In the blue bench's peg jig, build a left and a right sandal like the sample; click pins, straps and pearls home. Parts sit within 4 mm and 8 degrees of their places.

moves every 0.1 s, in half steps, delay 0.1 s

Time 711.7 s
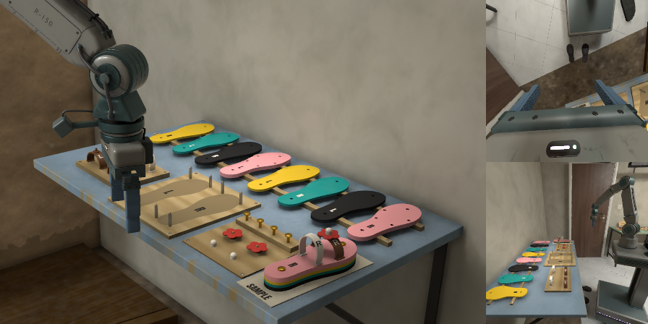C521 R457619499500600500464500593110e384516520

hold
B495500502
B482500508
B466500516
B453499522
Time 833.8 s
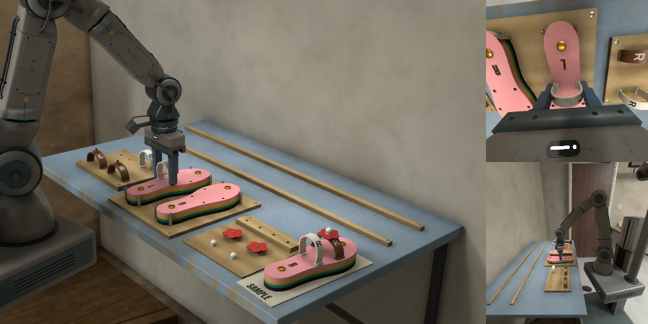C521 R457666646501600500434500575054e400548613

hold
hold
hold
R500492500
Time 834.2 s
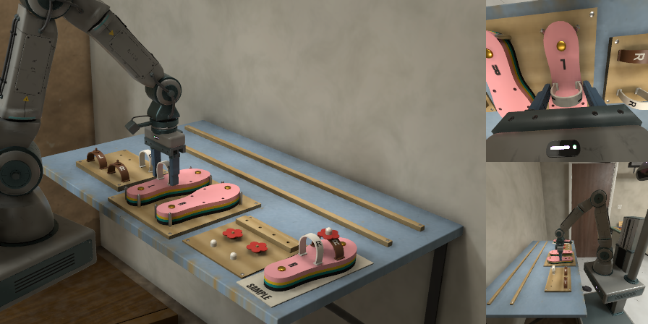C521 R457666646501600500434500575064e400548613

R500478500
R500456500
R499428502
R480426516502500501521
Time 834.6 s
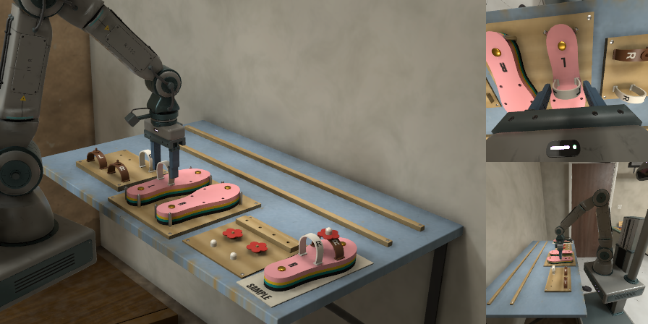C521 R457659646501600500434500575064e396547612

R446452541
R422482562500500500500
R413500570
R411506569
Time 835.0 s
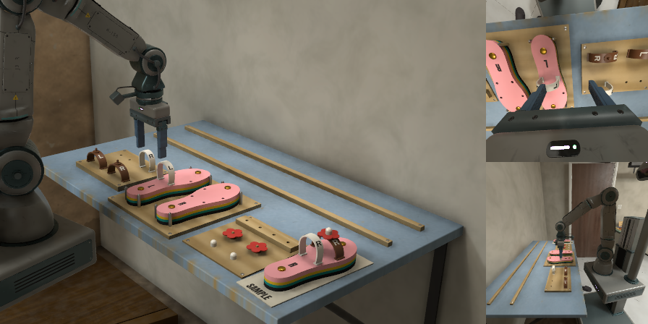C521 R447650653501600501434500575085e386546609

R411506569499500502500
R410506571
R410506571
R413508570
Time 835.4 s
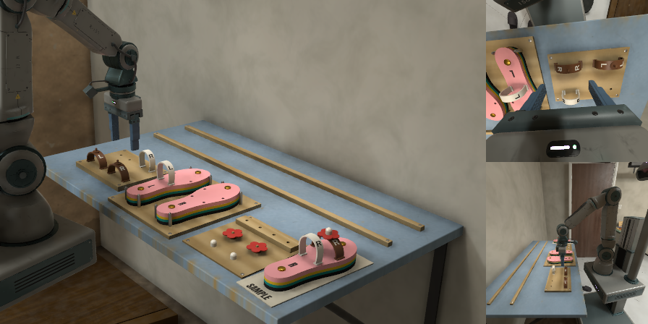C521 R429651669501600500434501575085e382546610

R414508568
R425516559
R445526543
R468532527499500502500
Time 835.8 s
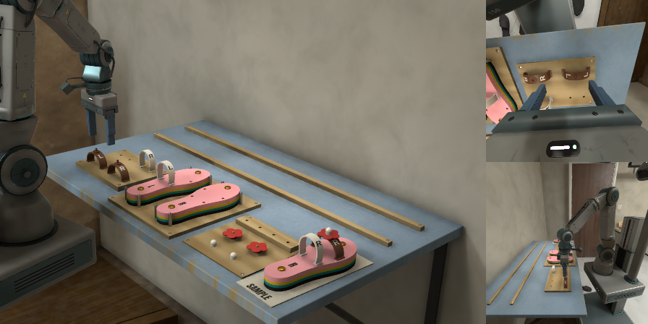C521 R409654684501600500434501575085e384546614

R485530514
R494520504
R498510499
R500504500
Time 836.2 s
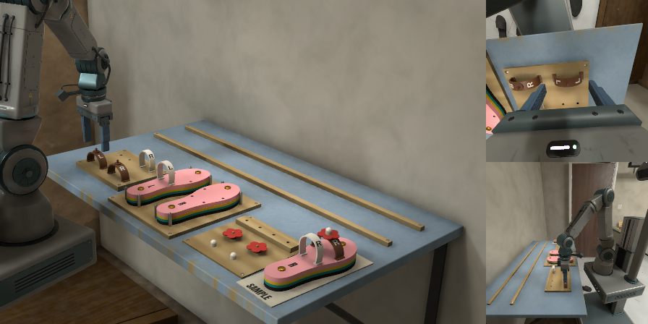C521 R406660687500600500434500575085e388547619

hold
hold
hold
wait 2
R500506500
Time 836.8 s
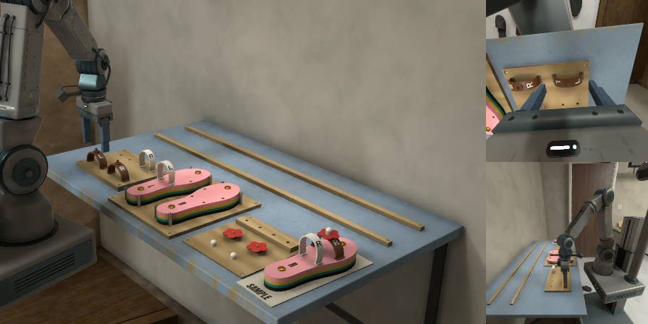C521 R406660687500600500434500575085e388547619

R499514502e515504505
R499526502e523506512
R499536502
R497542501
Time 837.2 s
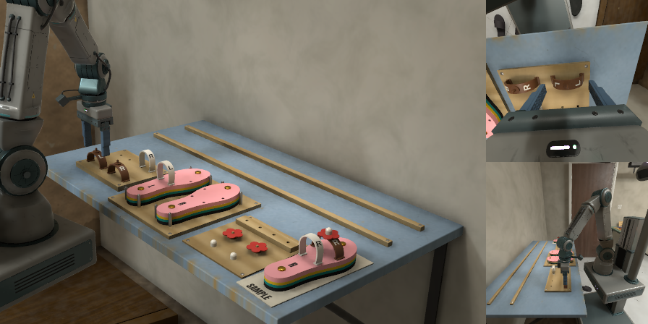C521 R406664687500600500434500575085e391548621

R498538499
R501528498
R500518500
R500510500
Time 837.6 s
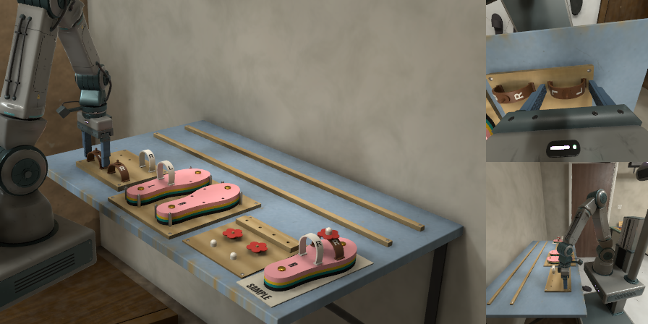C521 R406671687500600500434500575085e396550626

hold
hold
R500500500500500500473
hold
hold
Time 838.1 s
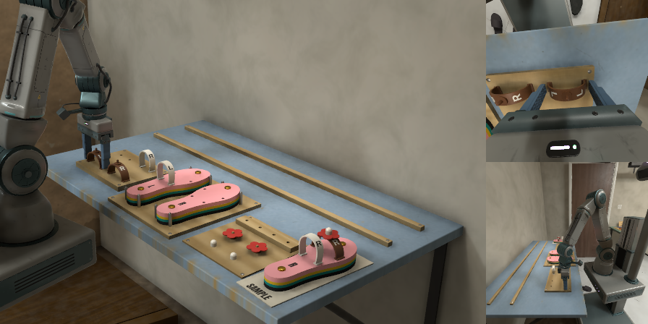C521 R406672687500600500434500575077e397550627

hold
R500498500
R500486500
R503470499
R508446494
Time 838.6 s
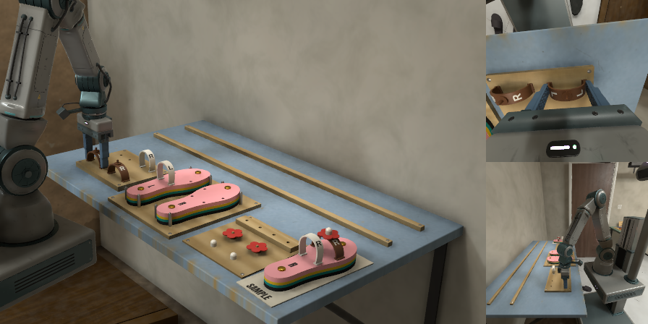C521 R406671687500600500434500575072e396550626

R518426489
R539418479
R560426467
R577442459
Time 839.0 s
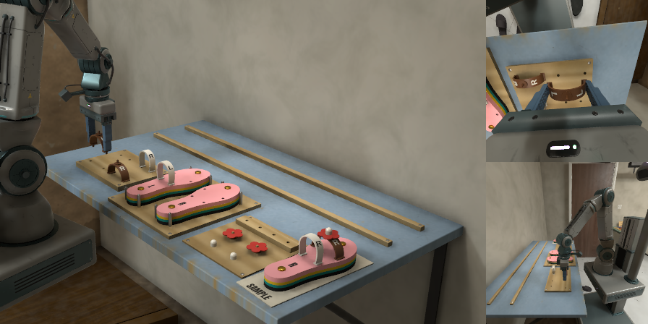C521 R410657685500600500434500575072e387547617

R588460454
R595476452
R596488448
R596496448
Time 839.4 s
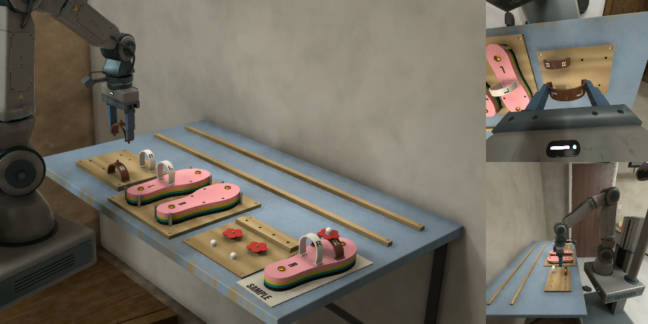C521 R428647675500600500434500575072e384546612

R596504448
R597510451
R595516450
R588528452
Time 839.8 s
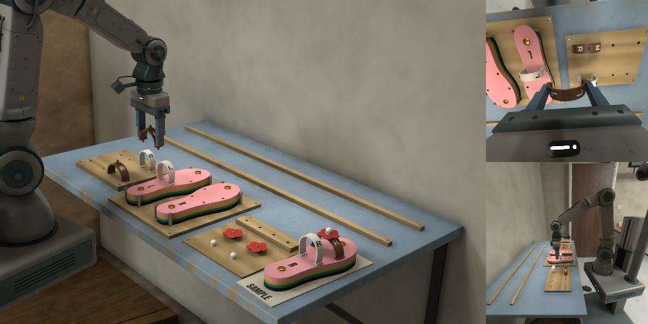C521 R446647665500600500434500575072e391547612

R580542457
R559548469
R534546482
R513536492
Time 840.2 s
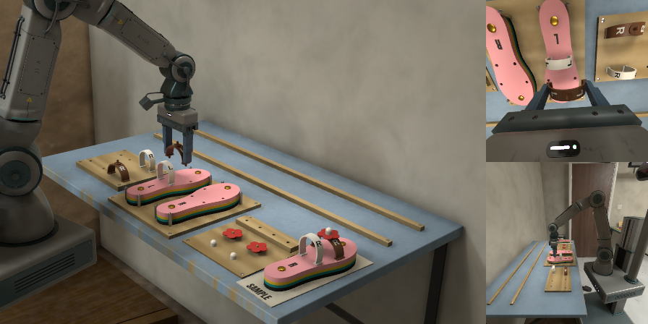C521 R465656655500600500434500575072e403549614

R505526498
R503514499
R500506500
hold
